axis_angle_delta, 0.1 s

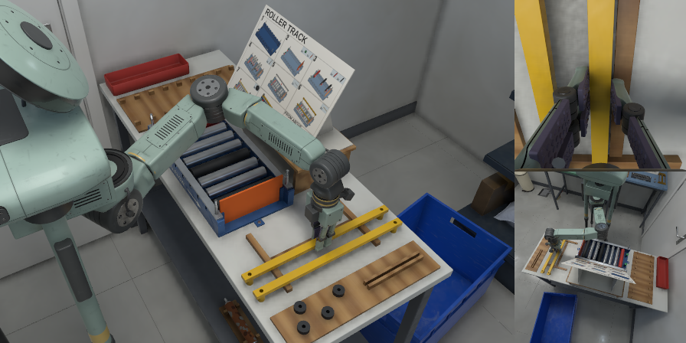R 676 -215 39, 0 0 -100, -1 100 0, 20. Base. Camera 86 -857 1076, 38 62 -68, 86 -52 1

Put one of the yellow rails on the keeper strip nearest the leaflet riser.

position: 0.0 0.0 0.0; rotation: 0.34 0.93 -0.10 0.1; gripper: 0.9
base: 0.0 0.0 0.0
